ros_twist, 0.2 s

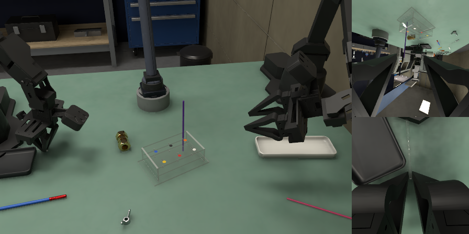R 148 -308 12, -6 -12 -99, -90 43 0, 7. L 349 144 159, -52 -74 -43, 83 -56 -4, 46. Camera 831 -137 552, -79 20 -58, 25 97 -1

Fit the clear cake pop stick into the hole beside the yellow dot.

right_twist: {linear: {x: -0.008, y: 0.005, z: 0.000}, angular: {x: 0.02, y: 0.03, z: 0.03}}
right_gripper: {position: 0.009}
left_twist: {linear: {x: 0.000, y: 0.000, z: 0.000}, angular: {x: 0.00, y: 0.00, z: 0.00}}
left_gripper: {position: 0.046}
